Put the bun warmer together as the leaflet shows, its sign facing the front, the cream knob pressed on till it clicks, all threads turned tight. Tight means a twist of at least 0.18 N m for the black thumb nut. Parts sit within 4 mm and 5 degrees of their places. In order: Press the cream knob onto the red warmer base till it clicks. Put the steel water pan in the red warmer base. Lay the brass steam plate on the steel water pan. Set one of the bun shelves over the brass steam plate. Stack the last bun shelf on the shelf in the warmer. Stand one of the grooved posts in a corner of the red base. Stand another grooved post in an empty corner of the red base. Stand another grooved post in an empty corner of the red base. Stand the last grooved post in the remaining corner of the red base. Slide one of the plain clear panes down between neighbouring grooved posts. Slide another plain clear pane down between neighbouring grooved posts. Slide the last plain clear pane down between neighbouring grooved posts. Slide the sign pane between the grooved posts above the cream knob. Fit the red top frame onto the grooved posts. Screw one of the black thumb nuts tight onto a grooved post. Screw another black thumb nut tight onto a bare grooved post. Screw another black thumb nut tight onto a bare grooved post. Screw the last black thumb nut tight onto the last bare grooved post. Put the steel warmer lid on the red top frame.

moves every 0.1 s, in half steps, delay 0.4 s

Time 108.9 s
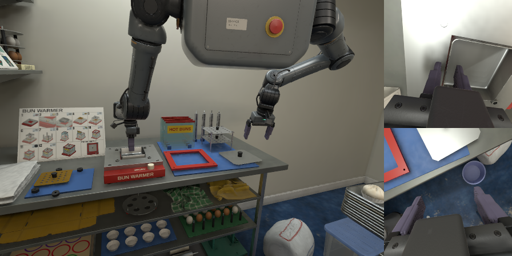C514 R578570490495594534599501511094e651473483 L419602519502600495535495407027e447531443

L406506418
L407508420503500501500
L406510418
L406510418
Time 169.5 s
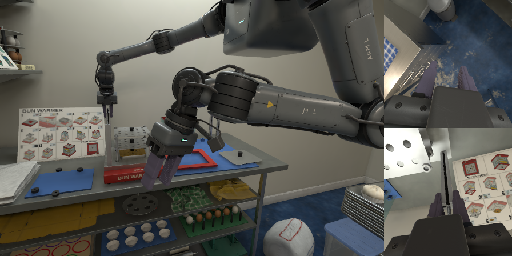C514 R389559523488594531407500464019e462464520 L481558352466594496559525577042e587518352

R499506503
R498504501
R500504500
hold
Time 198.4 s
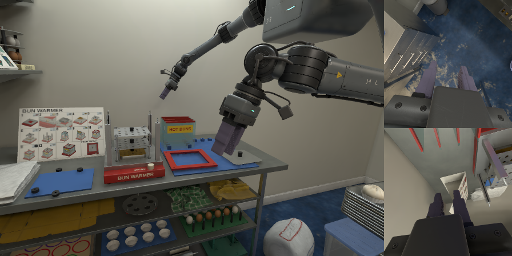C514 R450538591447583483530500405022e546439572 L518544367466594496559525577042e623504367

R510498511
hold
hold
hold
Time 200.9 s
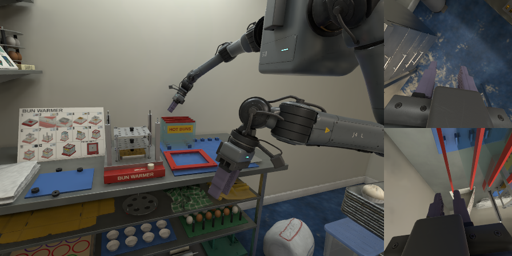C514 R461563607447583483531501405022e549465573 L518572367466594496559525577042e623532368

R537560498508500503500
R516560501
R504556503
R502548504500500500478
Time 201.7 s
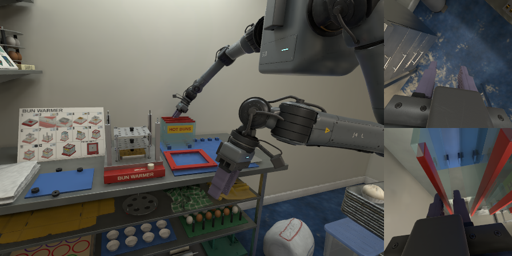C514 R468579607445583487532506406022e549470573 L518572367466594496559525577042e623532367

hold
hold
hold
hold
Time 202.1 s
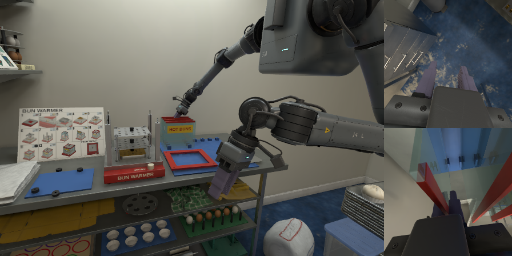C514 R468582607445583487532506405009e547473571 L518572367466594496559525577042e623532367

R498468501
R498430501
R497398504
R499382503
R500376500
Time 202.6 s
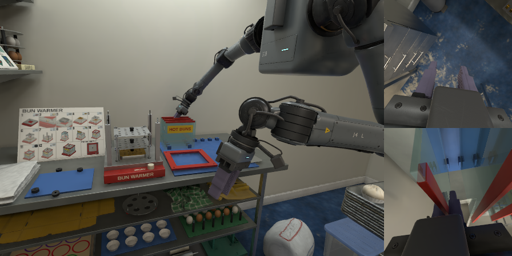C514 R468581607446583486532505405008e547473571 L518572367466594496559525577042e623532367

R499374498
R497376499
R499382498
R499408498e524484500
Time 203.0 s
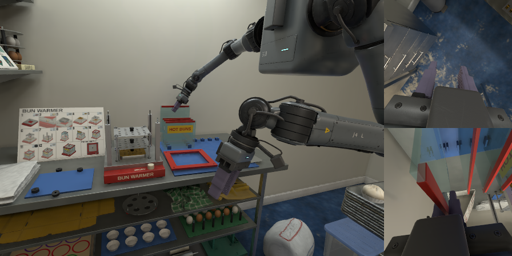C514 R468559607446583487532506405008e556461575 L518572367466594496559525577042e623532367

R499438498
R497468499
hold
hold
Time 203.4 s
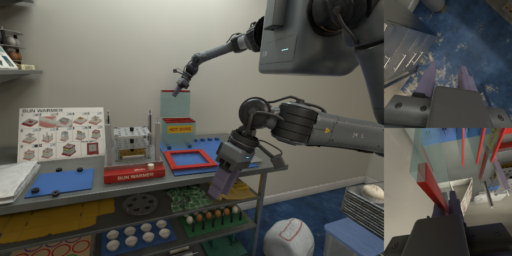C514 R468533607445583487532506405008e566451576 L518572367466594496559525577042e623532367

hold
B502504500
B508515500
B514527501
B516533501
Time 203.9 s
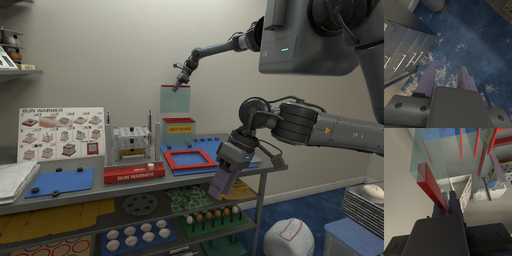C514 R467528607445583487532506405008e568451576 L518572367466594496559525577042e623532367

B514528500
B508515500
hold
hold
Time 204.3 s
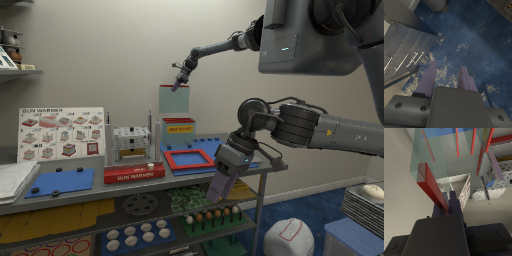C514 R465527601445583487532506405008e565451570 L516572361466594496559525577042e621532360

hold
hold
hold
hold
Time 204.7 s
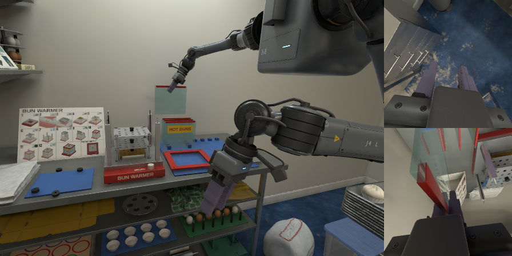C514 R461528592445583487532506406008e562451561 L512572352466594496559525577042e618532353

R467494487505502506500
R432490472511504510500
R405486458518504514500
R390482450519506518500
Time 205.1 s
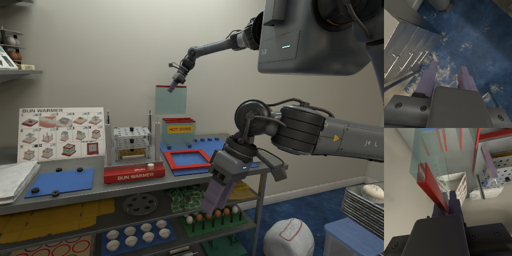C514 R462528592445583487532506406008e562451562 L513572353466594496559525577042e618532353

R386476445518510520500
R386470441516512521500
R392466438515512522500
R394464435513514523500
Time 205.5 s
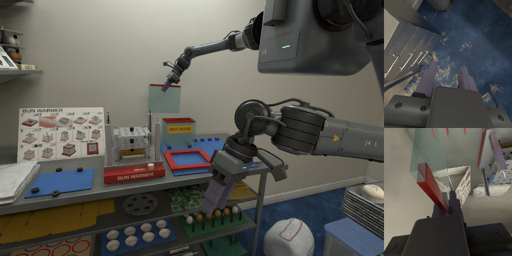C514 R449526587440580495529516406008e558452562 L513572353466594496559525577042e618532353

R399458430509518524500
R404454428506520526500
R410450425504522527500
R413448423503526525500e426524469
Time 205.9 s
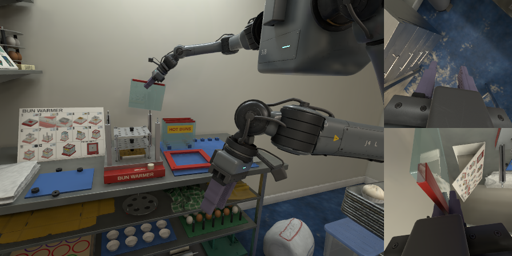C514 R424520574429569510518532407008e547458560 L513572353466594496559525577042e618532353

R418446419497532526500e417520459
R426446418490538527500
R439452412483546526500
R453460409475554523500
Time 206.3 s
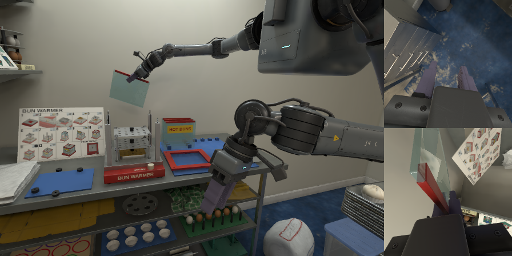C514 R403511559420554525497538408008e533464556 L513572353466594496559525577042e618532353

R474476415467558515500
R494496421463560506500
R515518423459558497500
R530534422456554490500
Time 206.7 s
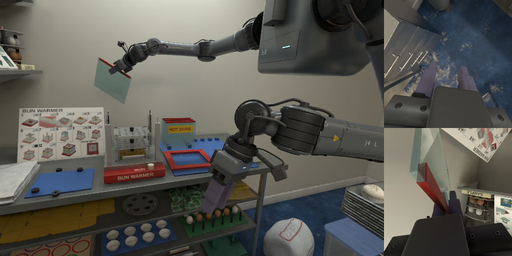C514 R387499540421541545463528411008e513469544 L513572353466594496559525577042e618532353

R544544420456548481500
R553550416460544475500
R550552428467534476500
R536548450474524481500
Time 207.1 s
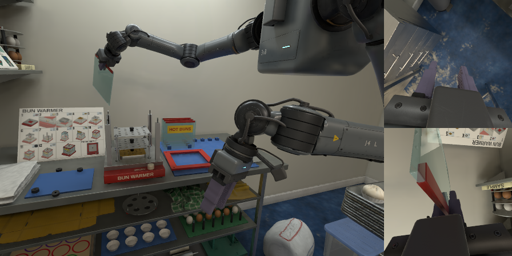C514 R384497521443553563427502432008e493479519 L513572353466594496559525577042e618532353

R520530477484512490500
R507510492496504497500
hold
R500500500500500500500
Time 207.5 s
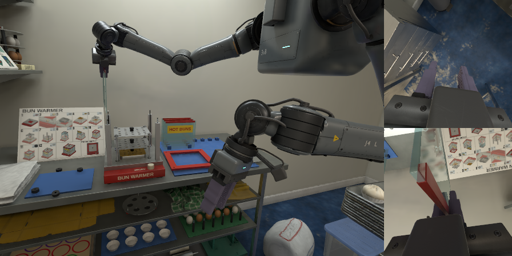C514 R394507504474578557409499459008e486487494 L513572352466594496559525577042e618532353

hold
R498500501
R499508503497500499500
R500518504
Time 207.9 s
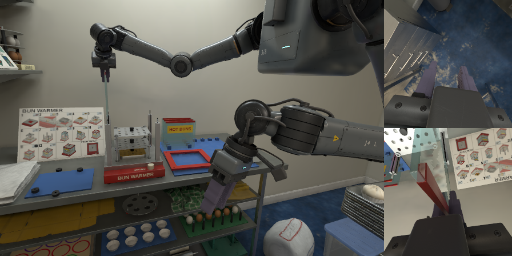C514 R397511501481582553406501465008e486489490 L513572353466594496559525577042e618532353

R500526504497500499500
R499528503
R500520500
R500506500
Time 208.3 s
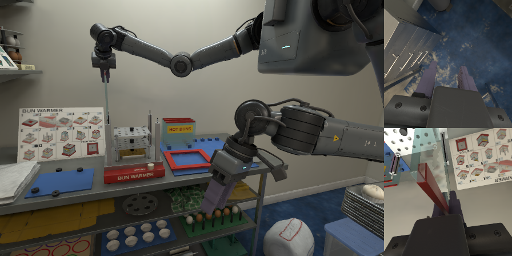C514 R397512501481583552406501465008e486489490 L513572353466594496559525577042e618532353

hold
hold
hold
R501500497
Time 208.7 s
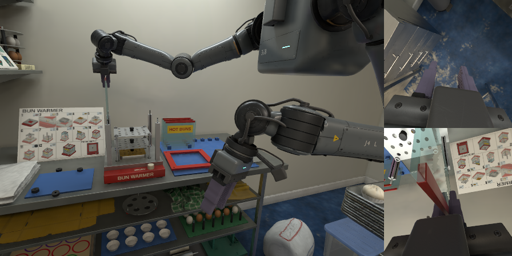C514 R397517501481584552406501465008e487491491 L513572353466594496559525577042e618532353

R500502496
R500506496
R499506498
R498504501
R497502504
